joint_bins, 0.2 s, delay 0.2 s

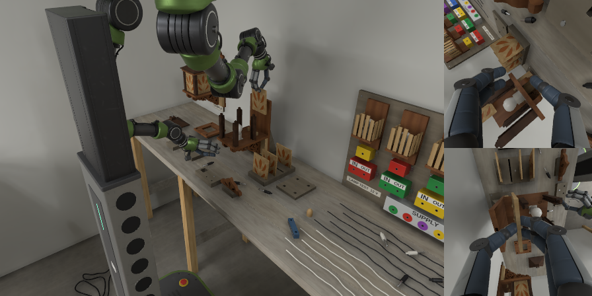R joints -36 46 64 -21 -81 -145, 649 149 1187, -7 -1 -100, -100 2 7, 0, tips 0 -8 144, 12 9 146, -12 9 146. L joints 4 -32 102 1 -32 -59, 398 167 933, 77 -50 -40, 4 65 -75, 40, tips 0 29 146, 12 -28 147, -12 -28 147. Torso joints 824. Base. Camera -337 -934 1711, 50 71 -50, 81 -59 -3

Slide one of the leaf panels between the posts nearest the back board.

126 126 124 127 133 132 0 128 127 129 128 128 128 128 128 127 129 131 133 126 117 78 80 128 128 128 128 128 128 128 128 128 128 128 128 128
